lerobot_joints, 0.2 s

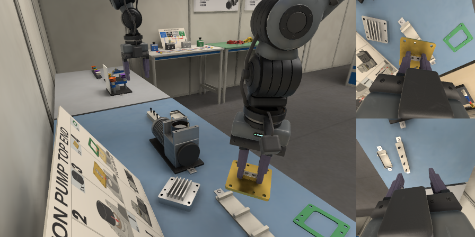R joints 91 66 -123 130 -64 -20 81, 301 -305 222, 0 0 -100, 93 -37 0, 68. L joints 85 37 -126 85 -49 4 -23, 482 266 137, -4 -8 -100, -32 94 -7, 27. Torso joints 655. Base. Camera 854 408 434, -67 -61 -42, -66 75 -3
{"right_j1.pos": 90.8, "right_j2.pos": 65.5, "right_j3.pos": -123.1, "right_j4.pos": 129.6, "right_j5.pos": -63.7, "right_j6.pos": -19.6, "right_j7.pos": 81.2, "right_grip.pos": 72, "left_j1.pos": 84.5, "left_j2.pos": 37.4, "left_j3.pos": -125.5, "left_j4.pos": 84.6, "left_j5.pos": -48.9, "left_j6.pos": 3.8, "left_j7.pos": -22.8, "left_grip.pos": 29, "t1.pos": 655.0, "forward.pos": 0.0, "left.pos": 0.0, "turn_left.pos": 0.0}

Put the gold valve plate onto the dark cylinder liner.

{"right_j1.pos": 90.9, "right_j2.pos": 65.5, "right_j3.pos": -123.0, "right_j4.pos": 129.6, "right_j5.pos": -63.8, "right_j6.pos": -19.6, "right_j7.pos": 81.2, "right_grip.pos": 72, "left_j1.pos": 86.7, "left_j2.pos": 34.6, "left_j3.pos": -125.6, "left_j4.pos": 90.4, "left_j5.pos": -50.3, "left_j6.pos": 0.9, "left_j7.pos": -36.1, "left_grip.pos": 0, "t1.pos": 654.4, "forward.pos": 0.1, "left.pos": 0.0, "turn_left.pos": 0.0}
